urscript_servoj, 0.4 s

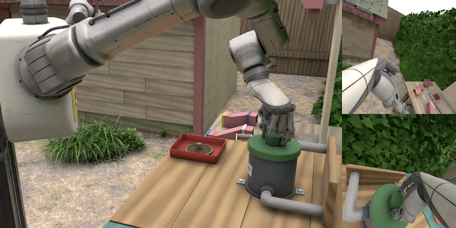R joints 112 59 -118 98 -93 86 -47, 594 -297 146, 0 0 -100, 21 -98 0, 26, tips 14 20 134, 21 76 136, 7 48 68, -11 47 60. L joints -20 54 60 141 72 -82 90, 402 541 289, 63 -53 -57, -60 -80 8, 104, tips 9 10 133, 25 -112 135, 7 -113 135, -11 -113 131. Torso joints 637. Base. Camera 95 -1065 535, 27 90 -35, 96 -29 -1
servoj([1.9621, 1.0211, -2.0625, 1.7187, -1.6196, 1.4983, -0.8140]) # right
rq_move(191) # right
set_thumb([0.014, 0.020, 0.134]) # right
set_index([0.021, 0.076, 0.136]) # right
set_middle([0.007, 0.048, 0.068]) # right
set_ring([-0.011, 0.047, 0.060]) # right
servoj([-0.3430, 0.9505, 1.0520, 2.4677, 1.2491, -1.4332, 1.5635]) # left
rq_move(0) # left
set_thumb([0.009, 0.010, 0.133]) # left
set_index([0.025, -0.112, 0.135]) # left
set_middle([0.007, -0.113, 0.135]) # left
set_ring([-0.011, -0.113, 0.131]) # left
set_torso([0.637])
set_base([0.000, 0.000, 0.0000])

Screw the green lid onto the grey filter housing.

servoj([1.8527, 0.9027, -2.0684, 1.3344, -1.1815, 1.7562, -0.2881]) # right
rq_move(229) # right
set_thumb([0.030, 0.058, 0.121]) # right
set_index([0.021, 0.040, 0.122]) # right
servoj([-0.3426, 0.9500, 1.0501, 2.4688, 1.2481, -1.4325, 1.5642]) # left
set_base([0.000, 0.000, 0.0005])
